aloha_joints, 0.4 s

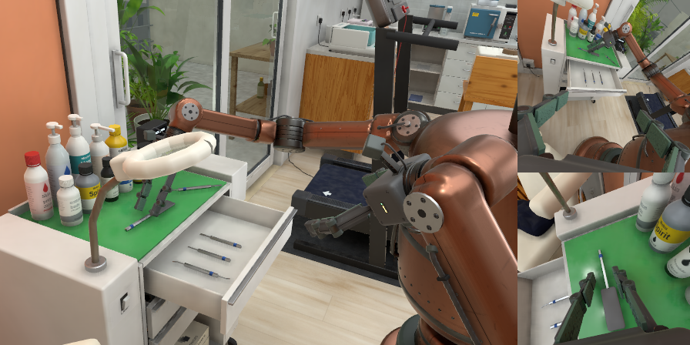R joints 49 63 -14 65 -94 76 -41, 753 -424 903, 47 38 -80, 62 -78 0, 40. L joints 63 46 -10 110 -79 88 6, 494 36 1128, 10 -80 -60, -90 -32 28, 138. Torso joints 288. Camera 878 554 1485, -36 -82 -44, -93 37 7
[1.108, 0.798, -0.173, 1.917, -1.387, 1.541, 0.108, 1.00, 0.847, 1.094, -0.244, 1.132, -1.643, 1.331, -0.708, 0.29, 0.288]

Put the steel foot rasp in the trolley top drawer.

[1.107, 0.798, -0.173, 1.917, -1.387, 1.541, 0.108, 1.00, 0.829, 1.087, -0.247, 1.135, -1.647, 1.309, -0.705, 0.00, 0.288]
